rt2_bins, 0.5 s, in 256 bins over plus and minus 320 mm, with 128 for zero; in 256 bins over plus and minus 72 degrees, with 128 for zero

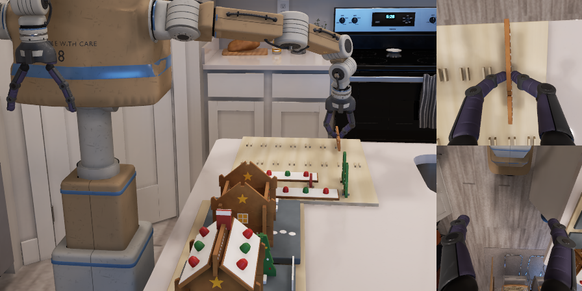R 347 7 290, 0 0 -100, 0 100 0, 126, tips 0 -74 146, 0 74 147. L -259 722 56, -30 0 -95, 1 100 0, 2, tips 0 9 146, 0 -10 146. Base. Camera 1588 587 604, -94 -13 -30, -13 99 -2

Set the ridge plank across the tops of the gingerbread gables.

0 128 128 128 128 128 128 0 128 128 128 128 128 128 128 128 135 128 128 128 255 128 128 128 128 128 128 128 128 128
